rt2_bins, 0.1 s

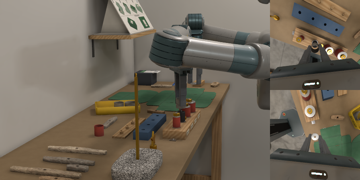R 406 -77 943, 0 0 -100, 93 -37 0, 33. L 406 204 911, 0 0 -100, 53 -85 0, 35. Base. Camera 47 1859 1290, 31 -93 -19, -95 -31 -2

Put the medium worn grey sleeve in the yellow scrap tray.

0 128 128 128 128 128 128 255 134 125 135 128 128 128 186 128 128 128
